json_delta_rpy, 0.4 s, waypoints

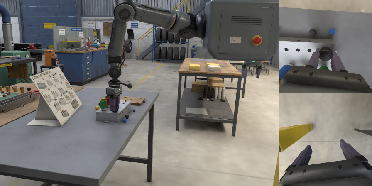R 518 -289 205, 0 0 -100, 0 100 0, 94. L 65 621 78, 0 0 -100, -95 30 0, 38. Base. Camera -1269 420 485, 97 5 -23, 5 -100 2

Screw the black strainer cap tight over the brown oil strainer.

{"right": {"position": {"x": -0.1, "y": -0.3, "z": -0.2}}, "left": {"position": {"x": 1.0, "y": -0.4, "z": 0.0}, "rotation": {"roll": 0.0, "pitch": 0.0, "yaw": -12.0}, "grip": 0.31}, "base": {"forward": -0.2, "left": 0.1, "turn_left": 0.0}}
